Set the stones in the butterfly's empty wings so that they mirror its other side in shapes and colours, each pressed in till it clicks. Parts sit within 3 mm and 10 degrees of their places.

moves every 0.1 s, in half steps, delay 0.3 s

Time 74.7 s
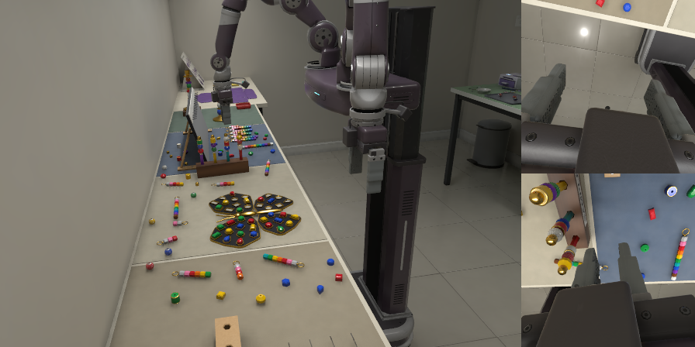C523 R460609630500600499470501595026e490487626 L552595450500600500485500599094e557474479

R500588564502488502500
R501574552502492502500e481570542 Le500500502
R501556532502494502500
R502540516
R502520506
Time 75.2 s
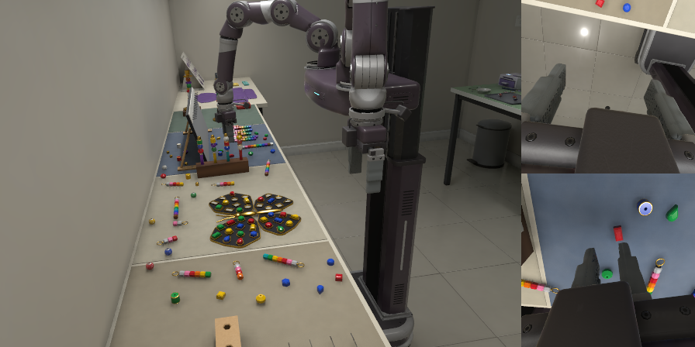C523 R459634649500600500456501590026e482510641 L551594450500600500485500599094e557474479

hold
R502498500500500500500
hold
hold
R502500500
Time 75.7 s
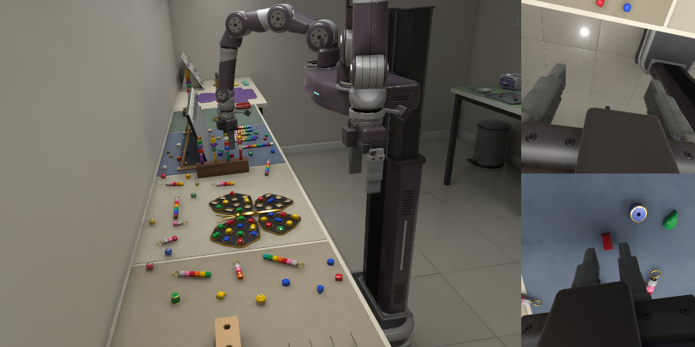C523 R459641652500600500454500589026e479518645 L551595450500600500485500599094e557474479

hold
hold
R502500498
hold
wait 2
R502514502
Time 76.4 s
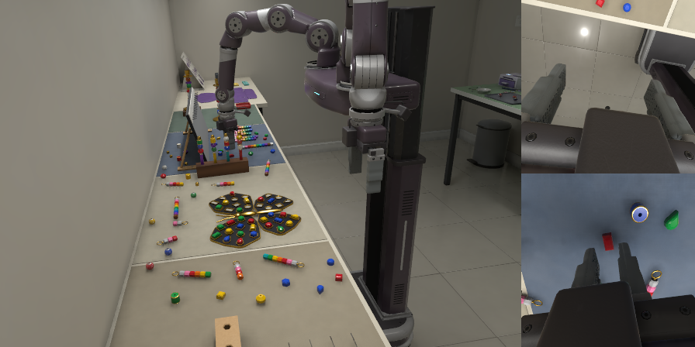C523 R459641652500600500454500589026e479518645 L551595450500600500485500599094e557474479

R502530504500502500500
R502534504
R502532502
R502522500
R502512500
R502504500
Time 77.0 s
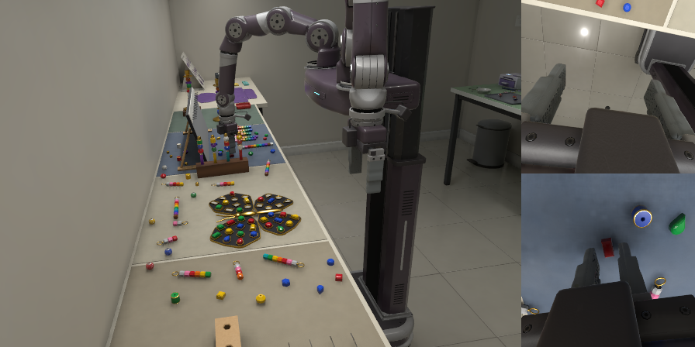C523 R459647652500600500455500589026e479523645 L551595450500600500485500599094e557474479

hold
hold
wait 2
R502498500500500500475
hold
hold
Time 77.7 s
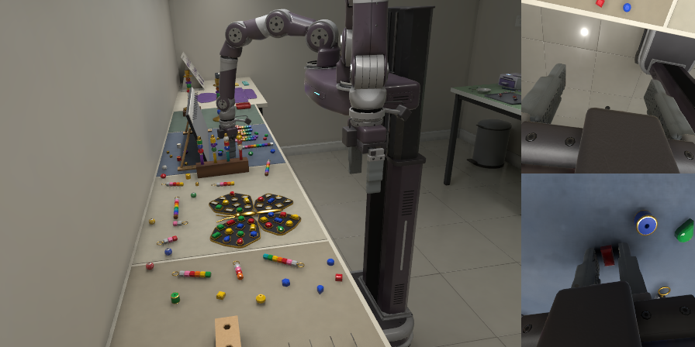C523 R459650652500600500455500589026e478527645 L551595450500600500485500599094e557474479

hold
R502488502
R502470502
R502442492
R503416476500502500500
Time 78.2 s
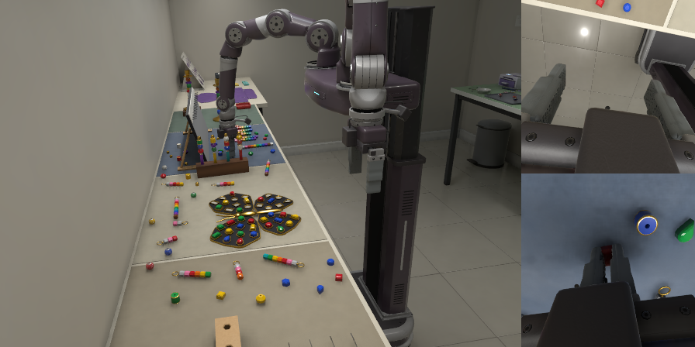C523 R459650652500600500455500589011e478527645 L551595450500600500485500599094e557474479

R505400460500506500500
R505394444500508498500
R506392434498508498500
R506392432498510498500
R508400426498514498500
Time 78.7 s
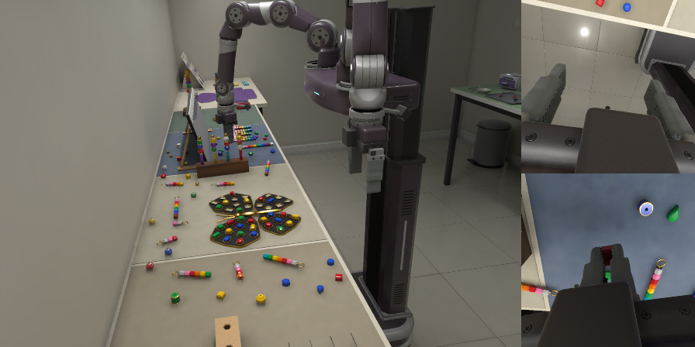C523 R459630646499600501457499590011e480510641 L552594450500600500485500599094e557474479

R508410414498516498500
R508436400498520500500
R509468386498524500500
R509492376498528498500
R509506374498530498500
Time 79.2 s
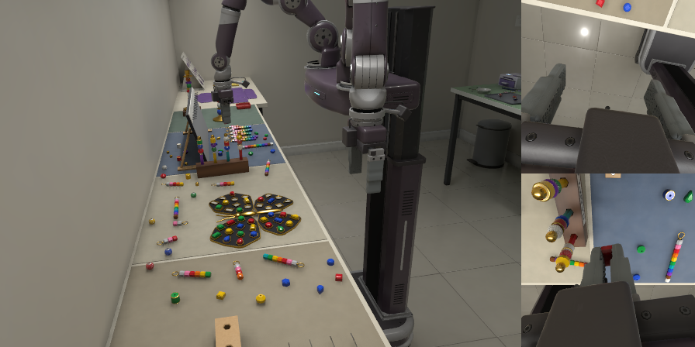C523 R460604625499600501469499595011e489486625 L552595450500600500485500599094e557474479

R509520376498530500500
R509534380498530502500
R511546384498528500500
R509556390498526500500
R509564392498526502500
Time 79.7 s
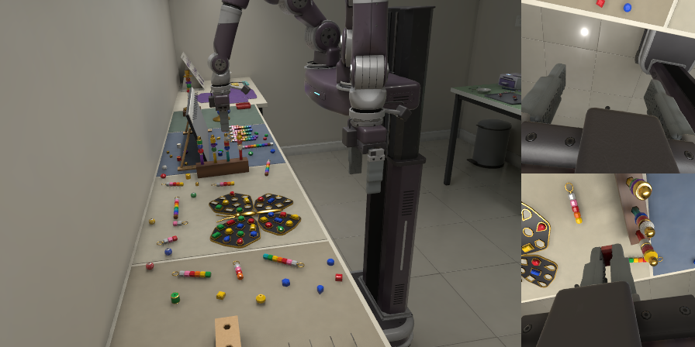C523 R462605592500600501495499600011e493485604 L551595449500600500485500599094e557474479

R509566392496526502500
R509564392496524502500
R509564392498522500500
R509566392498522500500
R509564394498520502500
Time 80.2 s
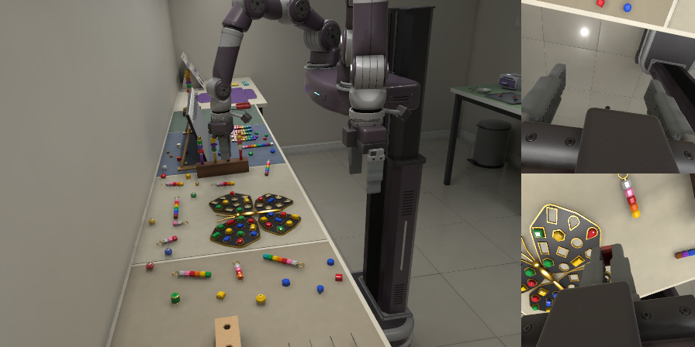C523 R464621562500600501519499598011e492501583 L551595449500600500485500599094e557474479

R508560404496514502500
R508552420496510502500
R507544444498508502500
R505538472
R502528492
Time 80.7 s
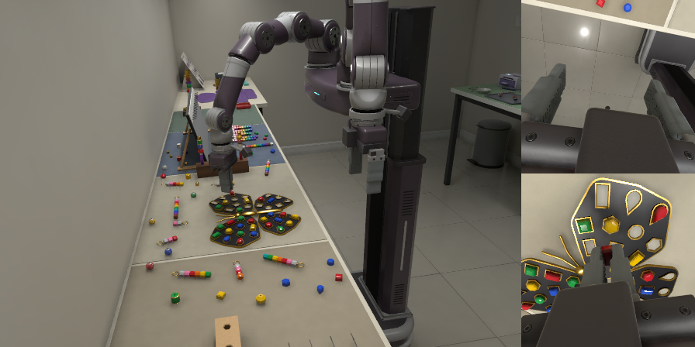C523 R465638535500600501535499594011e496525567 L552595449500600500485500599094e557474479

hold
R502502502
hold
hold
hold
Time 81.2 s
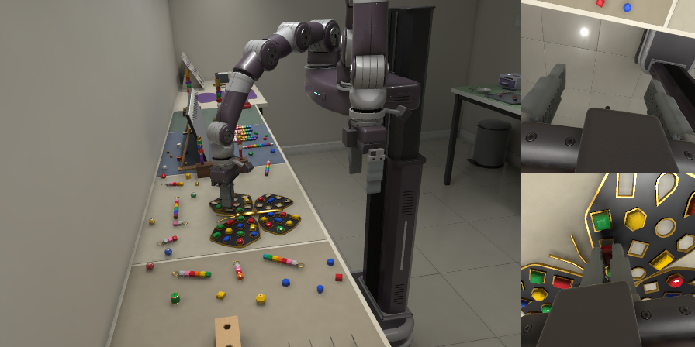C523 R466645529500600500537500593011e499538564 L551595450500600500485500599094e557474479

hold
R500496504
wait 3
R502506500
R502512500500502500500
R502514500
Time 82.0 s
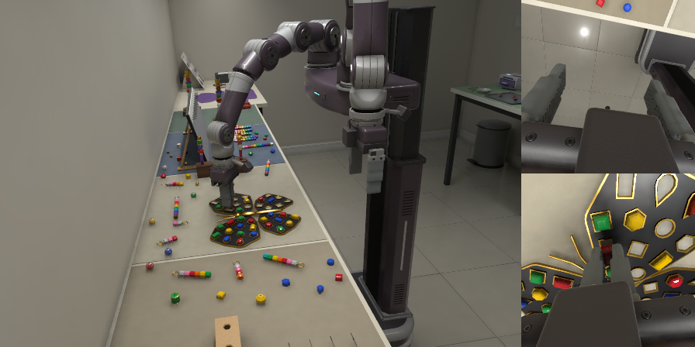C523 R466645529500600500537500593011e499537564 L552595450500600500485500599094e557474479

R504512502
R502508502
R502506502
hold
hold
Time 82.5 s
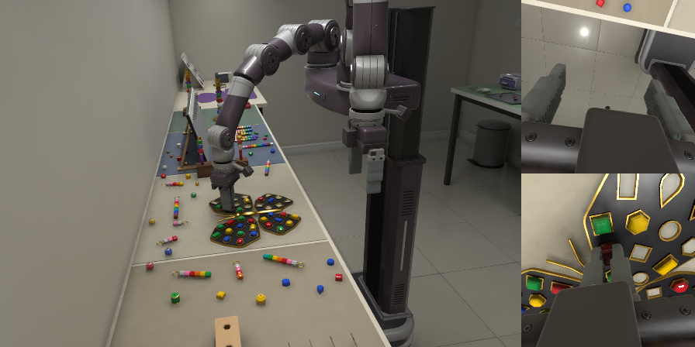C523 R466648529500600501538499592011e499541564 L551595450500600500485500599094e557474479

R502500504500500500510
R502500504500500500506
hold
hold
R502496502
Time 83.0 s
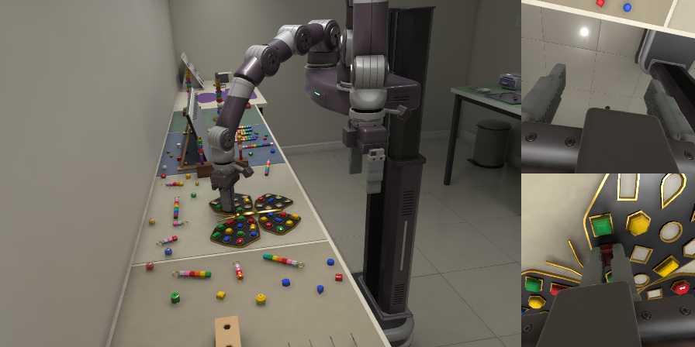C523 R466649529500600501538500592022e499542564 L552595450500600500485500599094e557474479

R502488502
R502480504
R506482514
R509490522
R508500518
R504506512
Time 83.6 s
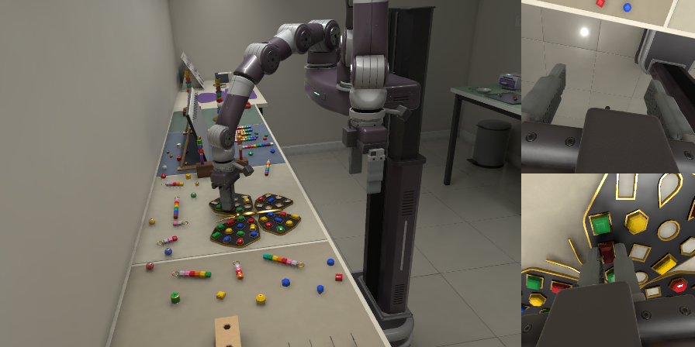C523 R466647529500600501538500592017e499539564 L552595450500600500485500599094e557474479

R502518506
R502530504
R502530504
R502528504
R502516504
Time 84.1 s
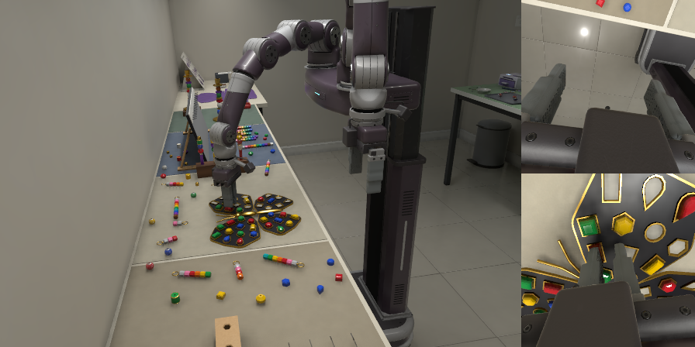C523 R467647532500600500538500592017e498537565 L552594450500600500485500599094e557474479

R502504504
R502500504
hold
hold
hold
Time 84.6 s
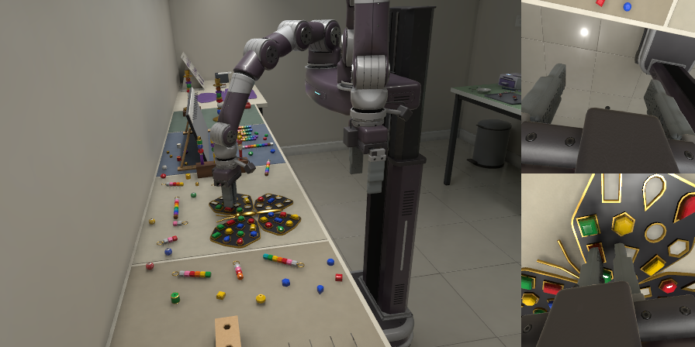C523 R467647533499600500538500592017e498537565 L552595449500600500485500599094e557474479

R502482504500500500512
R500460510
R493442538500496500500
R488434572500494500500
R486430594500492502500
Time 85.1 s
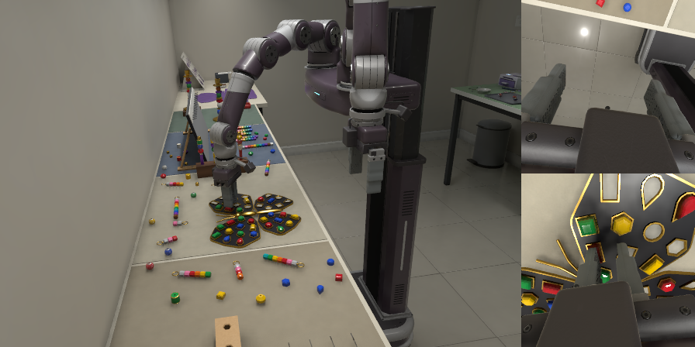C523 R467646533500600500538500592030e498535565 L552595450500600500485500599094e557474479

R483430604502490502500
R481432608502488502500
R481432608502486502500
R481432608504486502500
R481432608504486502500
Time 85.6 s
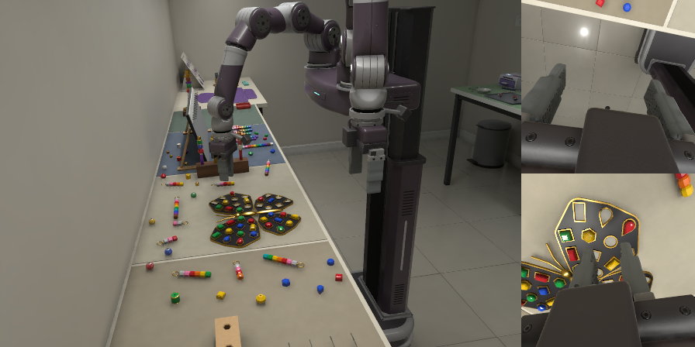C523 R464629551498600500532501595029e494513574 L552595450500600500485500599094e557474479

R483434608502484496500
R485436610500482492500
R483448616500482494500
R479464620502480498500
R479482624502478498500
